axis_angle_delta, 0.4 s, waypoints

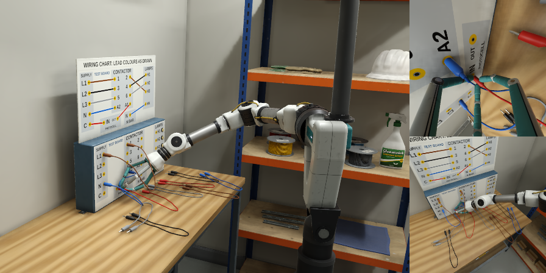R 751 -281 906, 69 37 -62, -70 55 -45, 14, tips 0 -18 199, 10 5 196, -10 5 197. Base. Camera 270 1229 1525, 10 -97 -24, -99 -11 5

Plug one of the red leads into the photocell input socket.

position: -0.7 0.4 -0.2; rotation: -0.45 0.23 0.86 0.1; gripper: 3.8; thumb: 0.0 -0.5 0.1; index: 1.0 0.7 0.3; middle: -1.5 1.0 0.4
base: 0.0 0.0 0.0
